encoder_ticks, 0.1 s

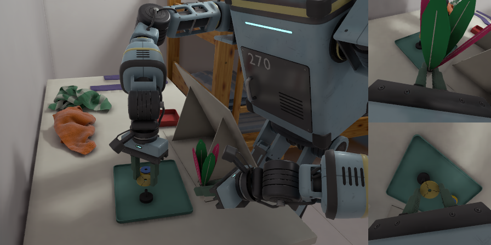R joints 112 1 -120 69 -79 62 -144, 527 4 59, 0 0 -100, 50 -87 1, 44. L joints 59 59 -66 113 97 -27 -46, 442 143 85, 28 -80 -52, -94 -34 1, 13. Torso joints 444. Base. Camera 807 608 549, -49 -75 -44, -85 53 4
3324,2061,685,2835,1150,2757,406,44,2718,2725,1293,3329,3148,1744,1521,13,444,0,0,2048

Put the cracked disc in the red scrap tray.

3349,2144,667,2954,1120,2732,439,41,2719,2725,1293,3330,3147,1743,1523,0,444,0,0,2048
